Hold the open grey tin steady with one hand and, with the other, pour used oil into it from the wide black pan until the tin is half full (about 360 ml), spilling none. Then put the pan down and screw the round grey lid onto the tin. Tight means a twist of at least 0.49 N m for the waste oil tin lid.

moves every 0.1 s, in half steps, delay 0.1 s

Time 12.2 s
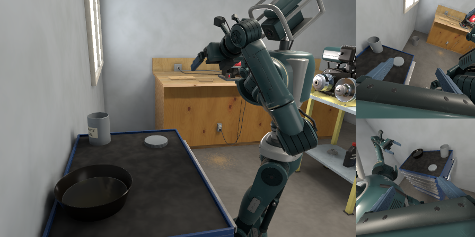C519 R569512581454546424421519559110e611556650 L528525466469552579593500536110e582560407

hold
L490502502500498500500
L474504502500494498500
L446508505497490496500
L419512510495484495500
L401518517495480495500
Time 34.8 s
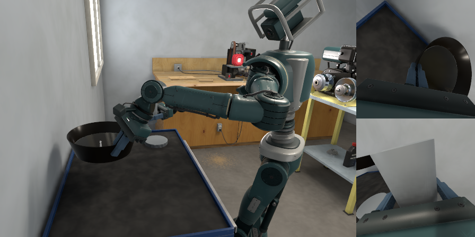C519 R463596545417512446446500584089e582591591 L457580418446584496447470579003e559542406

L475462569502528502500
L476466573503528504500
L474470575503530504500
L474470575503530504500
L474472575504530501500
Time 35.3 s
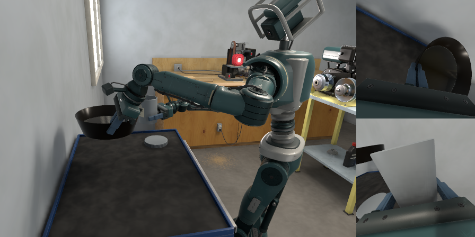C519 R463596545417512446446500584089e582591591 L449572437447584510471470591003e548540410

L474472575504530501500
L474470575504528501500
L476472575504528501500
L476474575504528501500
L476480575504528501500
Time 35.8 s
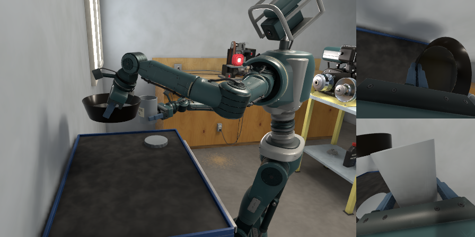C519 R463596545417512446446500584089e582592591 L442566457452584525497470595003e534538417

L477484577504528501500
L477486579504528501500
L479488577504528501500
L479492577502526502500
L479494577502526502500e456484548
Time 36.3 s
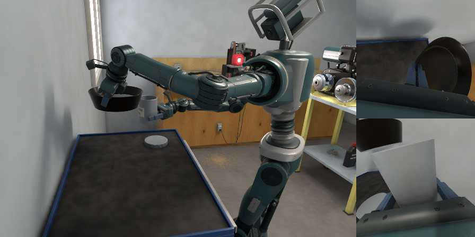C519 R463596545417512446446500584089e582591591 L435563477460584537522470593003e522536427

L479494579504526499500
L481492576504524499500
L488494569502522502500
L492490560501520504500
L497488551499516504500
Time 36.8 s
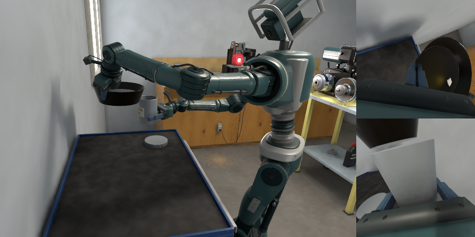C519 R463596545417512446446500584089e582592591 L429563497468584544543472586003e512533440

L504486544499512504500
L510484537499508504500
L517482530497504507500
L520480521495502507500
L523480516495502507500
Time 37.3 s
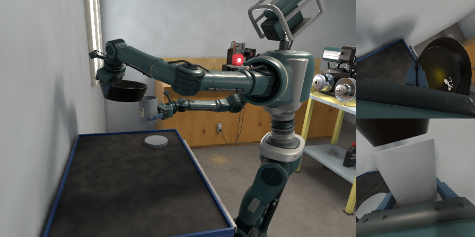C519 R463596545417512446446500584089e582592591 L431560507466584541551480583003e510531443

L521482515497500505500
L518484511499500504500
L514486510499500504500
L512488508500500502500
L509492507500500500500
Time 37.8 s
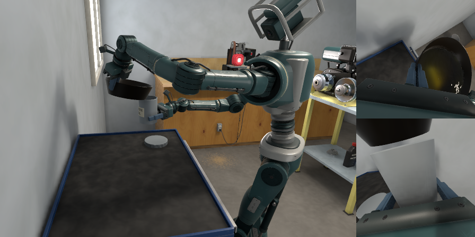C519 R463596545417512446446500584089e582592591 L435557510460584536553489584003e511530442

L507494503502500500500
L504496501
hold
hold
hold
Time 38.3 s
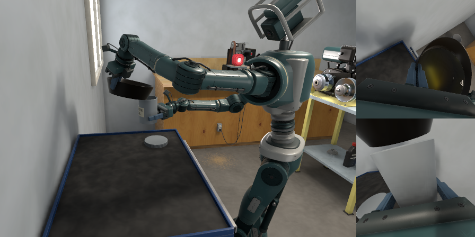C519 R463596545417512446446500584089e582592591 L436557511460585535553490584003e511530442

hold
L504494501
hold
hold
hold
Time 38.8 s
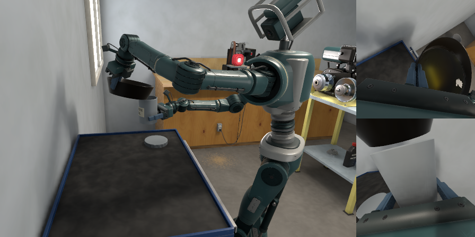C519 R463596545417512446446500584089e582592591 L436557511460585535553490584003e511530442

hold
hold
hold
hold
hold
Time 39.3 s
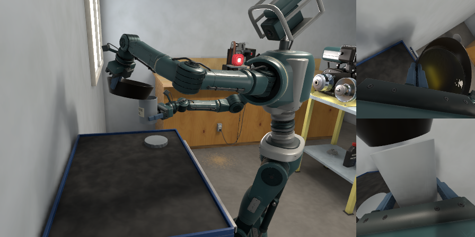C519 R463596545417512446446500584089e582592591 L436557511460585535553490584003e511530442

hold
hold
L502494500504500499500
L504490501502500502500
L504488501500498502500
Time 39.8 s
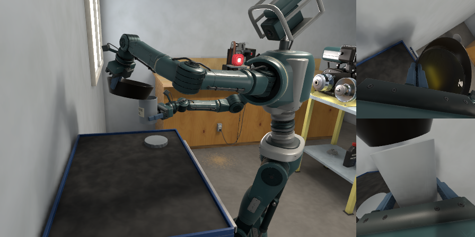C519 R463596545417512446446500584089e582592591 L436556511459584535553491584003e511530442

L504488501500498502500
L504488501501500504500
L504486501501500504500
L504486501503498504500
L504486501503498504500
